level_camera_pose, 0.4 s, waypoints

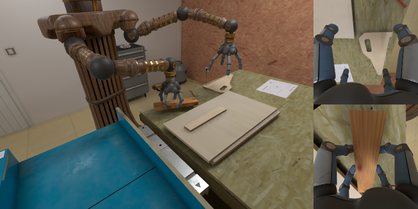R 57 577 942, -1 100 0, 55 0 84, 85, tips 0 -53 177, 54 6 177, 6 51 177, -51 -5 177. L 486 422 1166, 0 100 0, -99 0 15, 195, tips 0 110 179, 109 0 179, 0 -110 179, -110 0 179. Camera 629, -4 52 85, 100 7 0
R514644485499600500555500584085t500500500i500500500m500500500r500500500 L621606541500600500401500515195t500500500i500500500m500500500r500500500

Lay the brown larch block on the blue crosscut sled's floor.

R512635481500600500558500581070t501522493i467474486m476470487r530525487
